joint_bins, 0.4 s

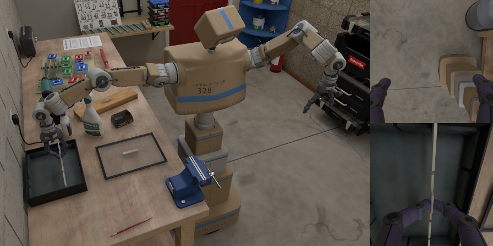R joints -21 109 -51 40 -20 69 -9, 145 -801 963, 11 7 -99, -4 100 6, 0, tips 0 -7 145, 0 7 146. L joints 142 20 -146 68 -82 55 -153, 440 356 1149, 0 0 -100, 0 -100 0, 126, tips 0 75 146, 0 -74 147. Torso joints 501. Base. Camera 1260 -655 1965, -72 30 -63, 37 93 2

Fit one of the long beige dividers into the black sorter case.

122 126 131 123 131 131 130 0 128 128 128 128 128 128 128 128 128 128 128 128 128 255 128 128 128 128 128 128 128 128 128 128
